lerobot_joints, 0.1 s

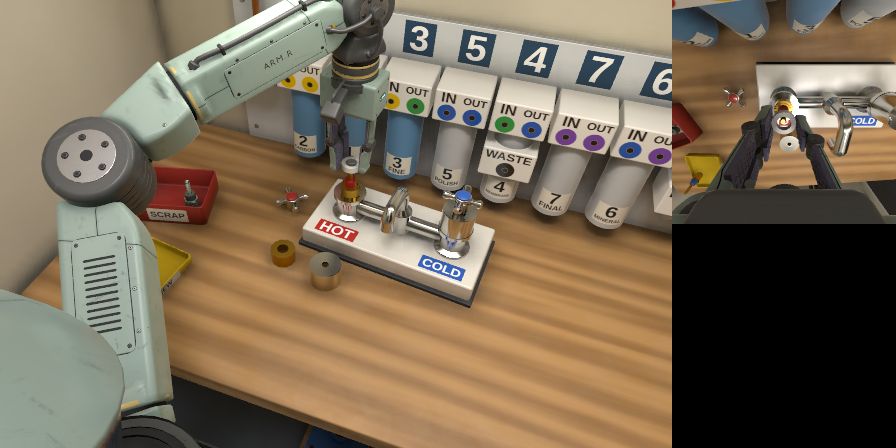R joints -42 116 82 75 -114 -104 -32, 780 0 157, 0 0 -100, -11 -99 0, 29. Torso joints 584. Camera 154 -194 689, 65 23 -72, 34 -94 1
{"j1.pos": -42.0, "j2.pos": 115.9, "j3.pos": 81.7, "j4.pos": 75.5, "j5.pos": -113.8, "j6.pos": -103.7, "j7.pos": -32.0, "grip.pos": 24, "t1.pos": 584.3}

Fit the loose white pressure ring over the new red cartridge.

{"j1.pos": -42.9, "j2.pos": 114.8, "j3.pos": 83.2, "j4.pos": 78.0, "j5.pos": -113.3, "j6.pos": -101.2, "j7.pos": -32.7, "grip.pos": 0, "t1.pos": 584.8}
